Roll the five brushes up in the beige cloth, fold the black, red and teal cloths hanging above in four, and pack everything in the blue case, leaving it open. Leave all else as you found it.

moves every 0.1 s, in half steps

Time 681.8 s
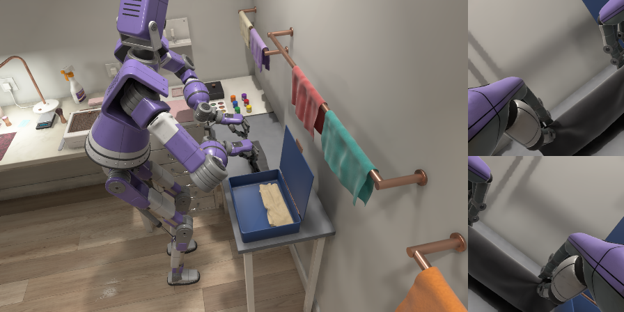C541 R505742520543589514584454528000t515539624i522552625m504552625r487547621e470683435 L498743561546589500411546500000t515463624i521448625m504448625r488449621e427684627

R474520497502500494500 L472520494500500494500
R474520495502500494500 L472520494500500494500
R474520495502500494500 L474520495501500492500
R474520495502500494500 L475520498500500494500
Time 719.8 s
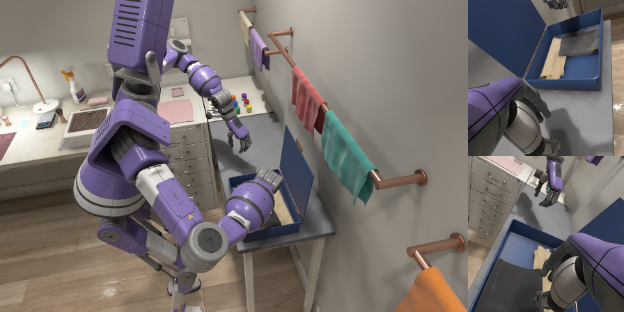C541 R511725444496600499510501600024t515527624i521566625m504566625r488567622e473669359 L490734528489599508423486562035t515479625i521428625m504428626r487427622e429649586

R496500524 B500488500
R496500522 B500489500
R498500518 B500490500
R498500518 B500491500
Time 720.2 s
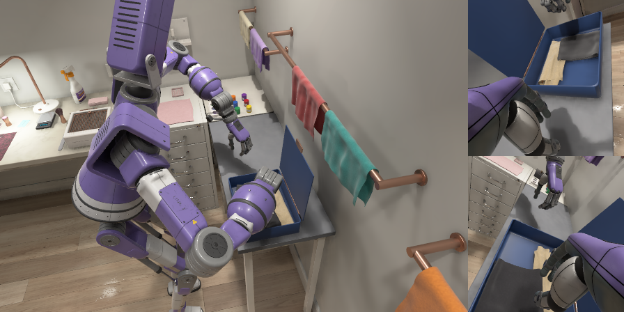C541 R511725444496600499510501600024t515527624i521566625m504566625r488567622e476671357 L490734524489599508423486562035t515479625i521428625m504428626r487427622e430649581

R496500516 B500492500
R497500514 B500493500
R498500512 B500494500
R498500512 B500494500
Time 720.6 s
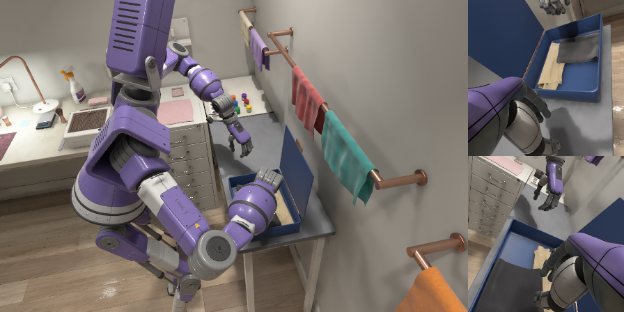C541 R511725444497600499510501600024t515527624i521566625m504566625r488567622e477672356 L491734521489599508423486562035t515479625i521428625m504428626r487427622e430649578

R499500508 B500495500
R500500506500502500500
B500498500
R499500504
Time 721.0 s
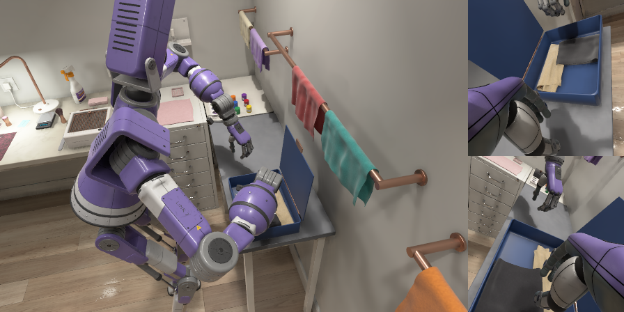C541 R512725444496600499511501599024t515527624i521566625m504566625r488567622e478672355 L491734519489599508423486562035t515479625i521428625m504428626r487427622e430649577

R499500502
hold
hold
R502496501500504500500t500498500i500503500m500502500r500503500 L503494499498498499500t500501500i500499500m500499500r500499500
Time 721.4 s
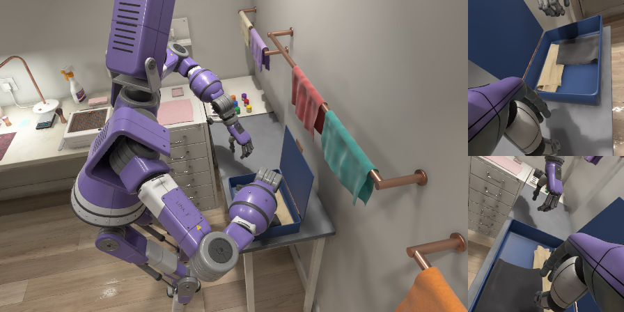C541 R511725444497600499511501599024t515527624i521566625m504566625r488567622e478672355 L491734519489599508423486562036t515479625i521428625m504428626r487427622e430649577

R504490501503508499500t500492500i500508500m500508500r500508500 L508486495499496497500t500506500i500493500m500494500r500494500
R508480501503514497500t500489500i500512500m500512500r500512500 L514474490498492493500
R510472502505520498500t500491500 L518464485496488492500i500496500
R514462503506526496500 L525454484495486490500
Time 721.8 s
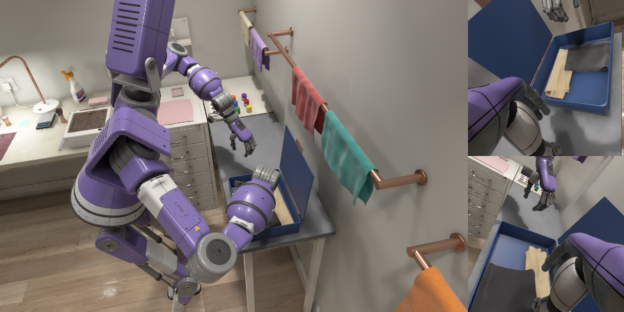C541 R513721444498600502522498598047t515516624i521578625m504578625r488579622e478671354 L494728517493600505418491557047t515484625i521422625m504422626r487422622e430649577

R516460504506530494500m500501500 L529448479496484488500
R518456504506532494500 L532444477494482487500
R518456504506532494500 L532444477494482487500
R518454504508532495500 L532442477494482487500
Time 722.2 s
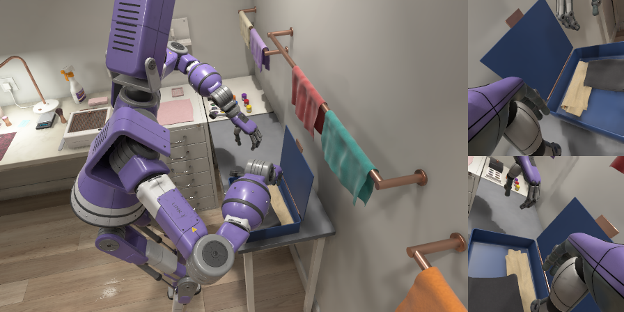C541 R517712445504600507543492590048t515515624i521579625m504579625r488579622e476670352 L501717512501600501412501547047t515484625i521422625m504422626r487422622e431648577

R518456504508532495500 L532444477494482487500
R518456504506532494500 L532444477494482487500
R517456506506532494500 L532442477494482487500
R517456506506532494500 L532444477494482487500
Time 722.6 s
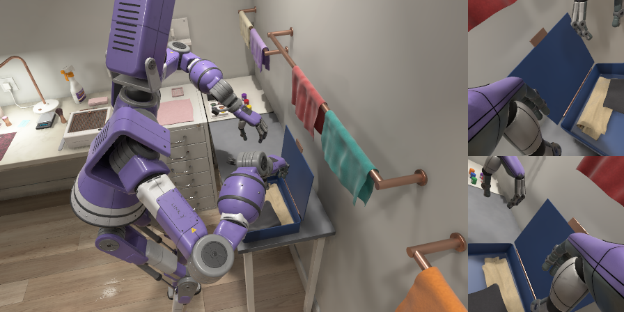C541 R521703446509599510562486577048t515515624i521579625m504579625r488579622e477670352 L508705507510599497407511535047t515484625i521422625m504422626r487422622e434647576

R517454506508532495500 L532442477496482488500e530492494
R515454505506530494500 L530444477496484488500e532490493
R515450505506530494500 L527440478497484486500
R515446505506526494500 L525438479496484488500
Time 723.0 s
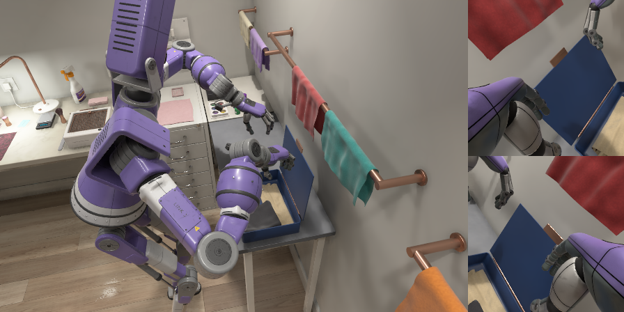C541 R524692447516598513576479561048t515515624i521579625m504579625r488579622e479671355 L514693503520598496405520523047t515484625i521422625m504422626r487422622e440646575

R512440507505524491500 L523434478498486489500
R511434504503522491500e530486523 L520430480498486489500
R511430506505520491500e534480525 L518430479498486489500
R511428506505518491500 L516428480500488489500
